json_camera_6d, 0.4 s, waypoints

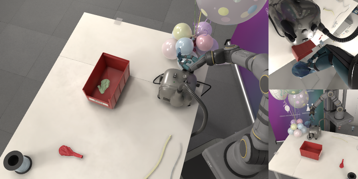R 212 -137 1137, -73 -46 51, -53 85 -1, 3, tips 14 29 104, 13 51 105, 5 38 53. Camera 1184, -3 -46 -89
{"arm": {"position": [0.212, -0.137, 1.137], "rotation": [0.431, 0.279, 0.858, -0.534, 0.846, -0.007], "gripper": 0.003, "thumb": [0.014, 0.029, 0.104], "index": [0.013, 0.051, 0.105], "middle": [0.005, 0.038, 0.053]}}

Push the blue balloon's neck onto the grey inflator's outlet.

{"arm": {"position": [0.275, -0.113, 1.171], "rotation": [0.433, 0.366, 0.824, -0.434, 0.886, -0.165], "gripper": 0.000, "thumb": [0.016, 0.043, 0.099], "index": [0.015, 0.037, 0.101], "middle": [0.005, 0.038, 0.053]}}
